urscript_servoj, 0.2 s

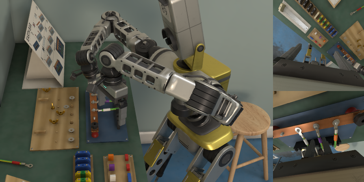R joints 72 97 -78 136 -72 89 67, 212 -308 71, -27 23 -93, -49 -87 -7, 25. L joints 131 19 -100 85 -52 97 -114, 401 46 311, 0 0 -100, 0 -100 0, 110. Torso joints 338. Base. Camera 984 928 1152, -50 -64 -58, -81 59 4
servoj([1.2549, 1.6969, -1.3576, 2.3716, -1.2597, 1.5499, 1.1647]) # right
rq_move(196) # right
servoj([2.2868, 0.3248, -1.7482, 1.4921, -0.9029, 1.6927, -1.9938]) # left
rq_move(0) # left
set_torso([0.338])
set_base([0.000, 0.000, 0.0000])

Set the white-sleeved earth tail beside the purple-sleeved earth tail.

servoj([1.2771, 1.8307, -1.3872, 2.4019, -1.1644, 1.3162, 0.9963]) # right
set_base([0.000, 0.000, -0.0001])
